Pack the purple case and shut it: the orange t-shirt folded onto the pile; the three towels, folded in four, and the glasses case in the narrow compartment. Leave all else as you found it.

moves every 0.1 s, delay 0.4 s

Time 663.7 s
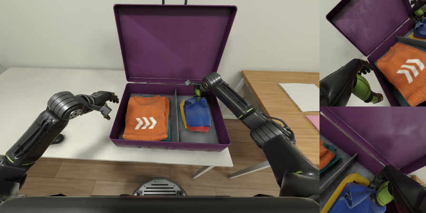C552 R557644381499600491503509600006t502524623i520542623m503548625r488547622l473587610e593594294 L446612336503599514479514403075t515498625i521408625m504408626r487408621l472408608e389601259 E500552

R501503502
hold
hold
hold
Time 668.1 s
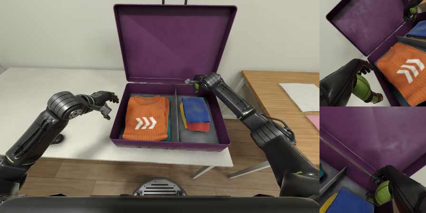C552 R557635392500598518503482598034t515522625i521571625m504571625r488572622l473573609e594595293 L446612336503599514479514403075t515498625i521408625m504408626r487408621l472408608e389601259 E500552

R500495497 L486500497499499500500i500493500r500493500l500493497
R501493496 L477500496
R501492495 L470501495498498501500
R502490494501499500500 L465502494498498501500
R503489494 L463502494498498500500
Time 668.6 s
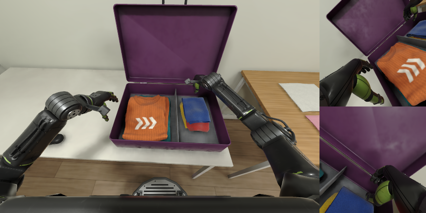C552 R557635392500598518503482598034t515522625i521571625m504571625r488572622l473573609e594595292 L445612336503599514479514403087t515504625i521402626m504403626r487402622l472403606e388601258 E500552

R503489494501499500500 L463503494498498500500
R504489493 L463504494497498501500
R504488493501500500500 L464504494497498501500e492487481
R505487493 L463504494498498501500
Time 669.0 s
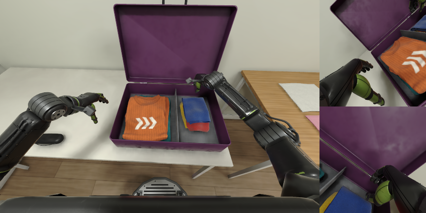C552 R558631390500598518502482598034t515522625i521571625m504571625r488572622l473573609e596594292 L431613334502599511482511402093t515507625i521400626m504400626r487399622l472400605e381594250 E500552

R506488492501499500500 L463505493498498501500
R505487492 L464505493497498501500
R506487491501499500500 L464506494497498501500
R507486491502499500500 L464506494497498501500
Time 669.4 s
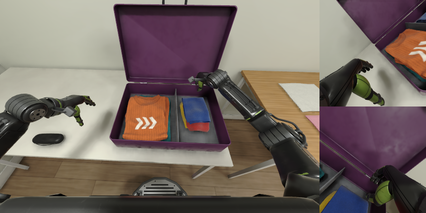C552 R559627388500598520502480598034t515522625i521571625m504571625r488572622l473573609e599593290 L417614332502600508484508402093t515507625i521400626m504400626r487399622l472400605e376586240 E500552

R509486491503499500500 L464506494497498501500
R510485491503499500500 L464507494497498500500
R512485489503499500500 L464508494496498500500
R514484489503499501500 L463509494496498501500
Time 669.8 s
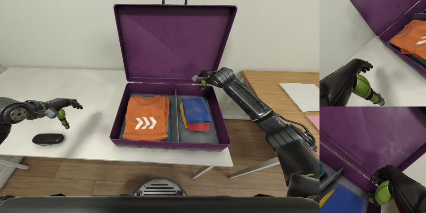C552 R562621385500598521500479598034t515522625i521571625m504571625r488572622l473573609e603592288 L399617330501600503487503401093t515507625i521400626m504400626r487399622l472400605e375584233 E500552

R517484488504499501500 L464509493496498501500
R518484488504498500500 L465510493497498501500
R520483488503498500500 L466511494497498501500
R520483487503499500500 L467512495496499501500
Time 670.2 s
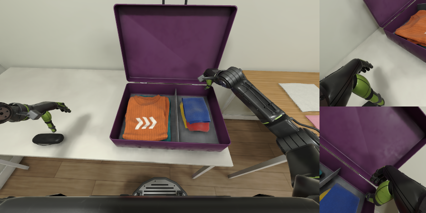C552 R565616381500597525499475597034t515522625i521571625m504571625r488572622l473573609e609590284 L385621328501600499489499401093t515507625i521400626m504400626r487399622l472400605e375585230 E500552

R521482487504499500500e520485481 L468512495496499501500
R522483487505498500500 L469514495497498501500
R525482485506498501500 L471516494497498501500
R527481484507498501500 L472518494496498501500
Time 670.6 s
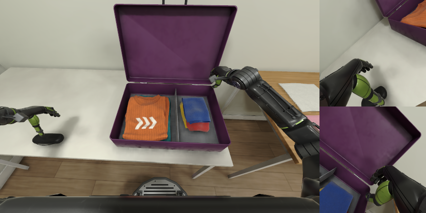C552 R574608377499595531497469595034t515522625i521571625m504571625r488572622l473573609e616587277 L368626325500600493493493401093t515507625i521400626m504400626r487399622l472400605e375584230 E500552

R527482484507498501500 L475519495496499501500
R525484486506498501500 L479518496497499500500
R521487489505499500500 L484515497498499500500
R516491492503499500500 L489511498
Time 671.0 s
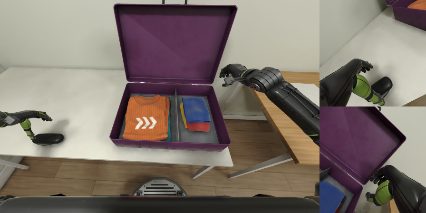C552 R582601372498593537495463593034t515522625i521571625m504571625r488572622l473573609e625580268 L356632324500599488495488401092t515507625i521400626m504400626r487399622l472400605e374582233 E500552

R509495495 L494505499
L498501499500500501500
hold
L501498499
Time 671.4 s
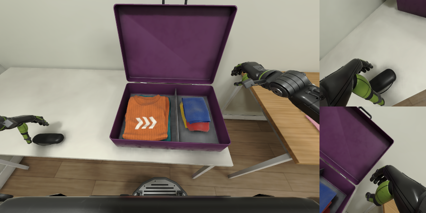C552 R592594366496589546493454588034t515522625i521571625m504571625r488572622l473573609e631571256 L345640322500599483497483402092t515507625i521400626m504400626r487399622l472400605e374583238 E500552

hold
hold
hold
R502499498
